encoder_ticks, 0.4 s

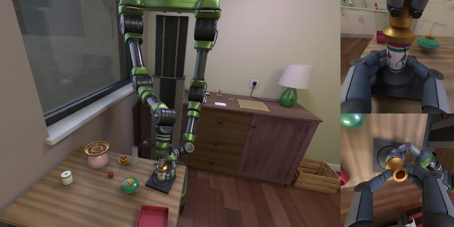R joints -33 30 58 -13 -68 -146, 556 84 886, -28 -2 -96, -96 -3 28, 22, tips 0 -18 144, 12 21 147, -12 21 147. L joints -6 2 43 120 -54 -47, 547 83 801, 97 -18 -16, -18 -98 -1, 33, tips 0 24 144, 12 -26 146, -12 -25 146. Torso joints 736. Base. Camera 1175 178 1420, -91 -11 -41, -14 99 6
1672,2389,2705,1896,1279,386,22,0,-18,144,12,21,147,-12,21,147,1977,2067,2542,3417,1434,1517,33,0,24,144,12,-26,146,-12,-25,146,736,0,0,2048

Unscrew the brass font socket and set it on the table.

1677,2388,2706,1997,1316,131,8,0,16,123,12,-11,132,-12,-10,132,1978,2076,2519,3420,1432,1516,18,0,2,135,12,-5,140,-12,-5,139,736,0,0,2048
